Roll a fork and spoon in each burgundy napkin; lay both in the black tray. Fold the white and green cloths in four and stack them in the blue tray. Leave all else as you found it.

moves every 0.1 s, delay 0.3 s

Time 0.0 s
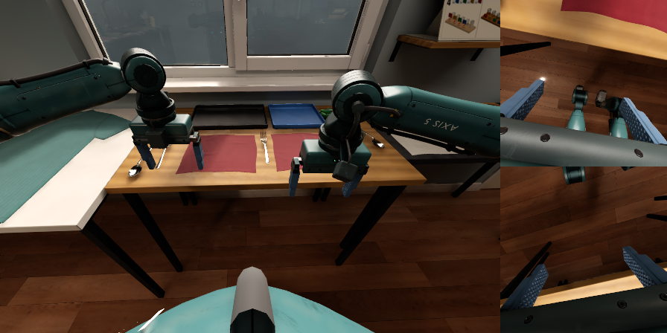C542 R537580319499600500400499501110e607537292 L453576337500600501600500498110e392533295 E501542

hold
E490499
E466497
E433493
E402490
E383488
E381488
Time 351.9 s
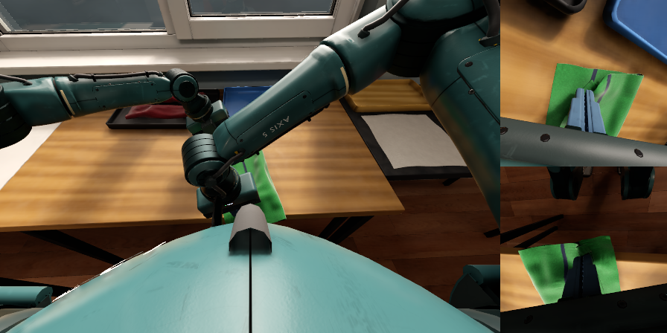C552 R493604296520598505405521478002e545514311 L479604358536593512590463520001e403538304 E500552

R500500500500500500524 L500500500500500500525
hold
hold
hold
hold
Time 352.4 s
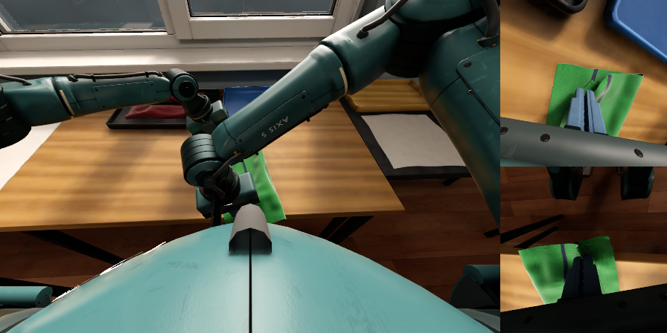C552 R493604296520598504405521478011e545514311 L479604358536593511590463520012e403538304 E500552

hold
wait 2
R499496499 L497496499
R498490499 L495491498
R497485500 L493486498
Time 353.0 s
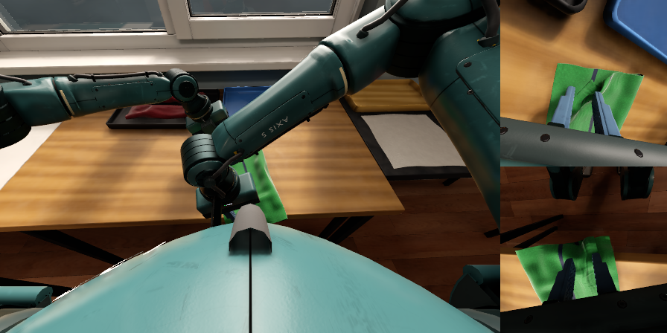C552 R493604296520598504405521478026e545514311 L479604358536593512590463520026e403538304 E500552

R497484500 L491484498
R500485501500503501500 L491484497501502500500
R503487503501507502500e509489497 L491487496501505501500
R508491505501510502500 L493490495502509502500
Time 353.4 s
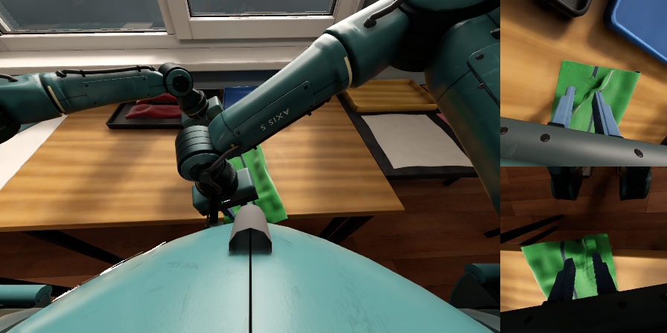C552 R492598296520598504405521478026e546511310 L476598357536593512590462520026e400536302 E500552

R511494507500513503500 L495493493503512503500
R513495508500514504500 L496495493504514503500e496494497
R514495508501514504500 L495495493504515503500
R513496508501514504500 L495495492503514503500
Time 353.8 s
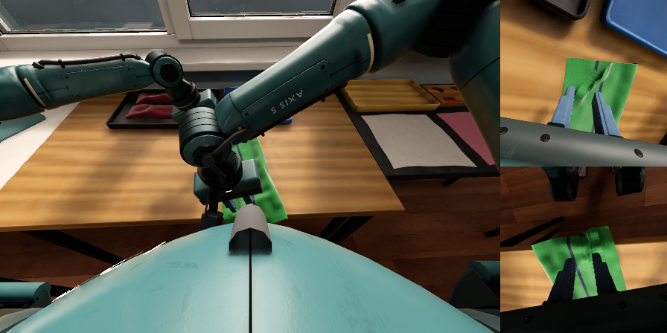C552 R495594298517599502402517493026e552508309 L473594355535593510593465508026e397534300 E500552

R513496508501515504500 L495495492503514503500
R514495508501515504500 L495495492504514503500
R514495508500515504500 L495495492504514503500
R513495508500514503500 L495495493503514503500
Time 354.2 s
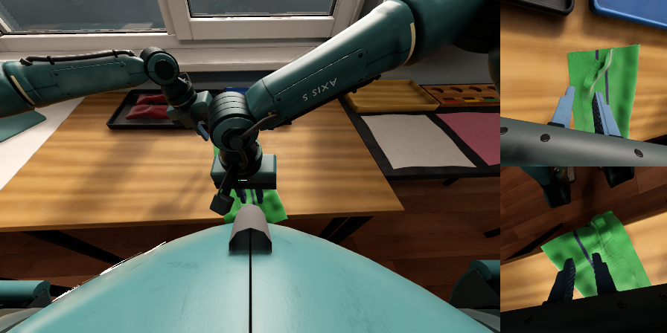C552 R501592302511599501402511515026e563506308 L471592351532594508594469485026e395533299 E500552

R513495509501514503500 L495495493503514503500
R513495509501515504500 L495495493503514503500
R513495509501515504500 L495496492504515503500
R512497511500514503500e517497493 L497497491504515503500e497495497
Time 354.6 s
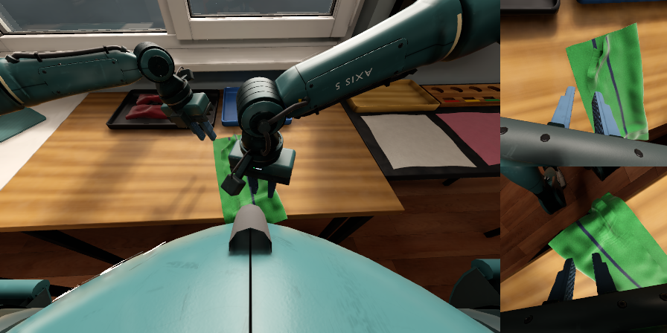C552 R507590306505600500407505537026e573505306 L468590348529595507590475463026e393532298 E500552

R509499512499514503500 L499498490503514503500e498496498
R506501515499515503500 L502501489502514502500e499498499
R505503517499515503500 L505503488502514502500
R504504517498514503500 L506503488503514503500
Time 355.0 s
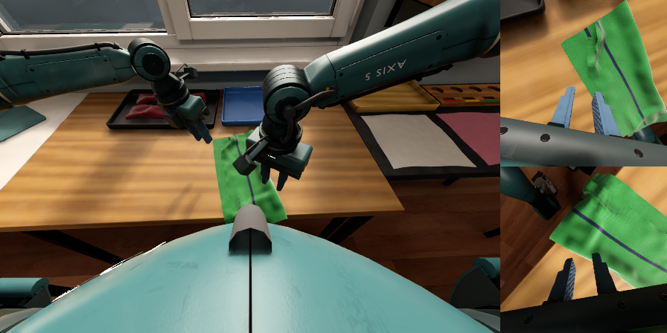C552 R512588310499600499417500556026e581505303 L467588344526596506580482443026e392530297 E500552

R503503517498514502500 L506503487503515503500
R503503517498515502500 L505504487503515502500
R503504517498515503500 L505504488503514502500
R504504518499515503500 L506503488503514502500
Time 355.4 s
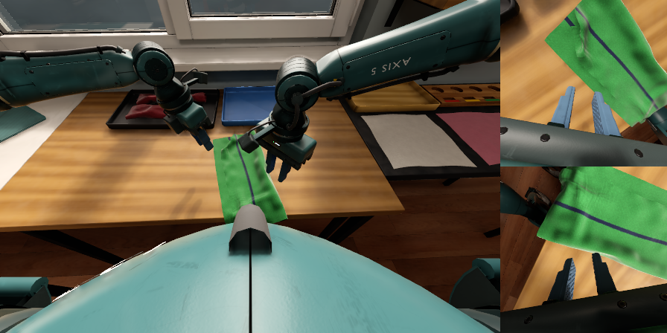C552 R514589318495600497432499574026e584507303 L469589339523597504566487426026e392530297 E500552

R504503517499514502500 L506503488502514503500
R504503517498514502500 L505503488502514503500
R503503517498514503500 L505503488502513502500
R503503514499512503500 L505503489502512502500
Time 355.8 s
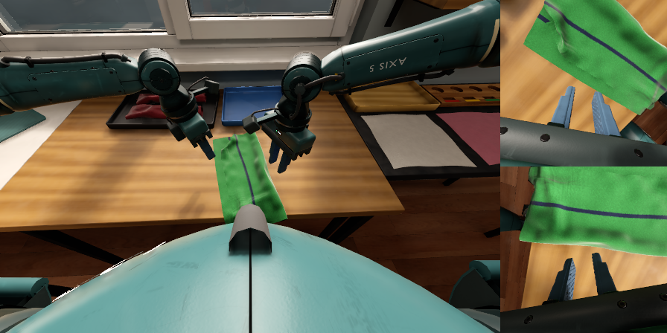C552 R515591326490599496451498587026e587510303 L472591333521598504548493413026e393530298 E500552

R503502512499510502500 L504503491502511502500e503496502
R502502511499509501500e500500500 L503502493502509501500
R502502510499508501500e499499500 L502501494502507501500
R501501507500506501500 L502501495501505501500
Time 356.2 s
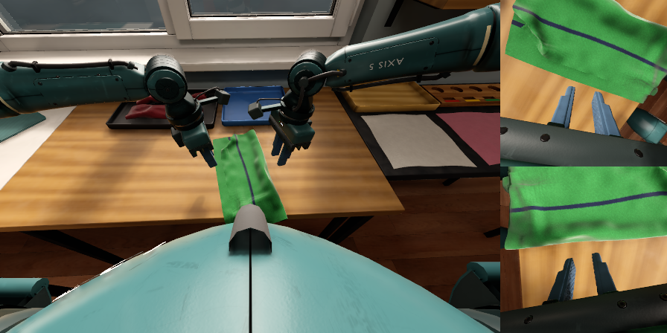C552 R517592332485599496468499595026e588513303 L474592329518598503531497405026e395530299 E500552

R501501505500504501500 L502501496500504501500
hold
hold
hold
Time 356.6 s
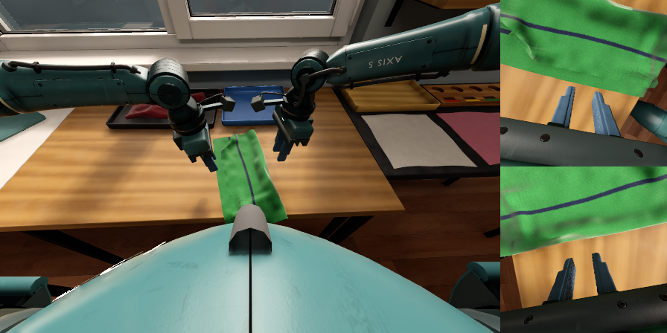C552 R517592336483598496478500597026e588513303 L475592327517599504523500403026e395529299 E500552

R498501500500500500506 L501502500500500500506
R496503499 L502504500
R493505498 L504506501500500501500
R491507497500500499500 L505508501
R491508497 L505509501500500501500
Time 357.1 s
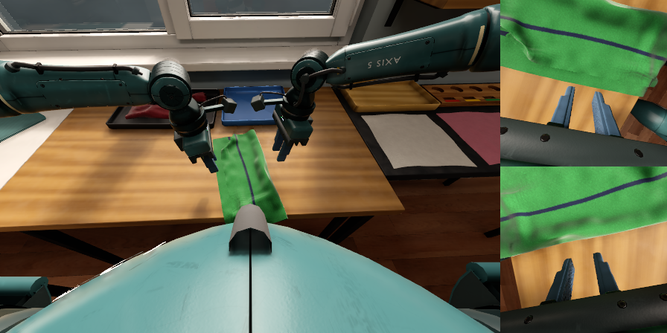C552 R516593336483598496478500598032e588513304 L475593326517599503522500402032e396530299 E500552

R491508498 L505510501500500501500
R491508498 L505510501500500501500
R491508498500500499500 L504510501500500501500
R493509498 L503510500500500501500
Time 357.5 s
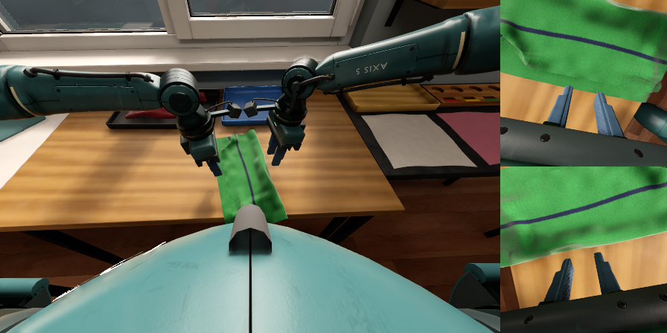C552 R513596334484599496478500597032e584514306 L478597327515599503522500402032e399531302 E500552

R496511499 L502510500
R499512499 L501510500
R500511499 L500510500
R500509500 L500508500
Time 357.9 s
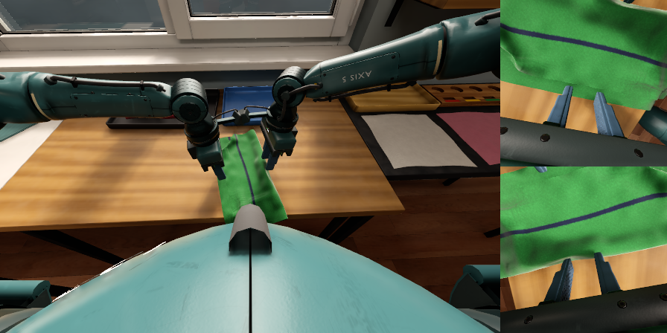C552 R510601334485599496478500598032e580516308 L479602327514599503522500402032e401533303 E500552

R500507500 L500505500
R501506500500500500500 L500503500
hold
hold
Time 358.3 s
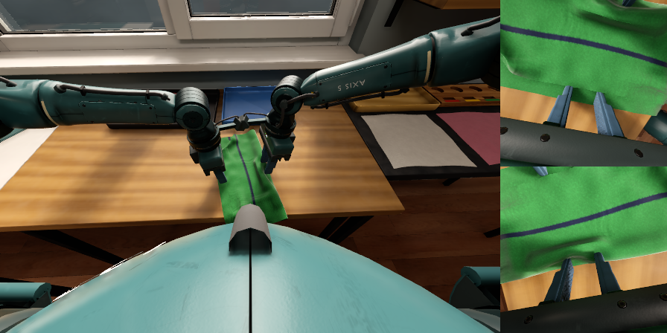C552 R510604334485599496478500597032e580518309 L479605327514599503522500402032e401535303 E500552

hold
hold
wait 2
R498500499
R497500499
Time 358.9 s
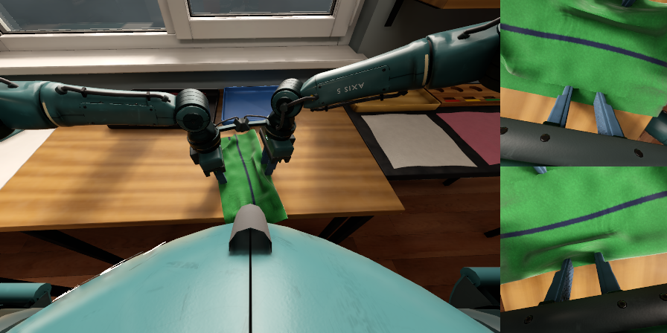C552 R510605334484599496478500597032e580518308 L479605327514599503522500402032e401535303 E500552

R497500499
R499500500
hold
hold
R500501500
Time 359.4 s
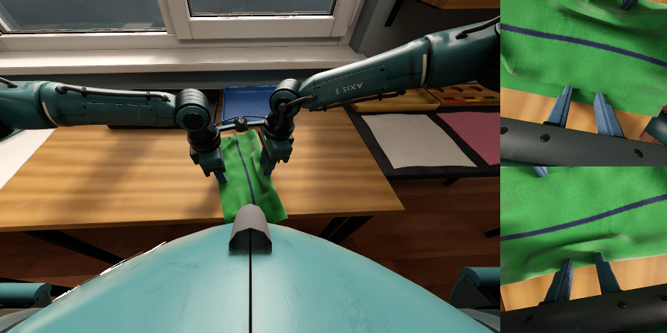C552 R509605333485599496478500597032e579518309 L479605327514599503522500402032e401535303 E500552

R500504500 L500504500
R500508500 L501509500
R500508500 L501508500
L500508500
R500506500 L500506500
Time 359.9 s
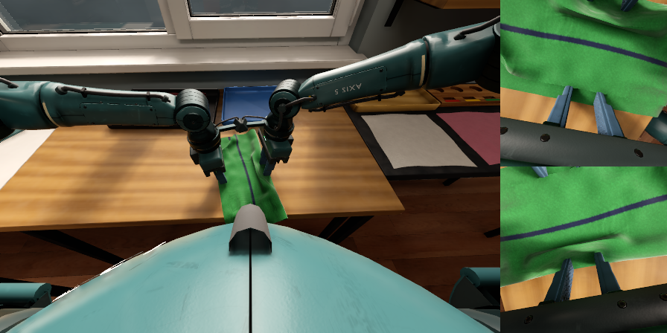C552 R508606334484599497478500598032e579519309 L479606327514599504522500402032e401536303 E500552

R500505500 L500505500
R500504500
L500504500
R501503500
L500503500
hold
